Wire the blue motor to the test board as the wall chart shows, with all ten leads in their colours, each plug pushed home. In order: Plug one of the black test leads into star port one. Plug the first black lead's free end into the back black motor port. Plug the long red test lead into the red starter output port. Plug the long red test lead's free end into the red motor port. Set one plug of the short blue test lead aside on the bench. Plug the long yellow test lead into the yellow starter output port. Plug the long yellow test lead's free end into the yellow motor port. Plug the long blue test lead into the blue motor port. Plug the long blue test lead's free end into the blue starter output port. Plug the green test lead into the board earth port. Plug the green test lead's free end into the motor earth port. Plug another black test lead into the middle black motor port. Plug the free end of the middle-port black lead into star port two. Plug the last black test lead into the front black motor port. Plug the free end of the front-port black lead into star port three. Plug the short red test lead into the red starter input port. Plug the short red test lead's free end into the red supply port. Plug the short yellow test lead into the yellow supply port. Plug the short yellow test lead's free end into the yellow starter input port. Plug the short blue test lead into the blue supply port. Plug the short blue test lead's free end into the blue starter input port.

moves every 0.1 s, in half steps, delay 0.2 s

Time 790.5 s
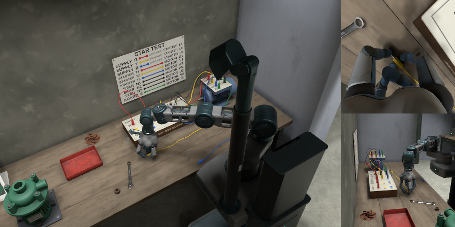C541 R450804517493600496586508550000t500465657i519500657m500476598r480500657e524730507

R500506500
R500498500
R501488498501500498500
R501474498504498495500i500500499r500500499
R504462495504498493500i499500499
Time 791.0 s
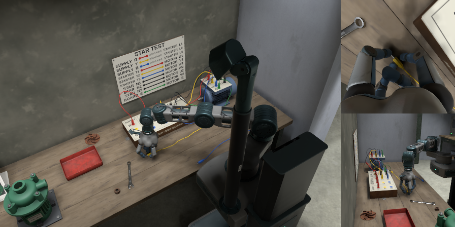C541 R450804517494600496586507550000t500465657i520500658m500476598r480500658e524729508

R512464492
R511480493
hold
R500502500501500498500
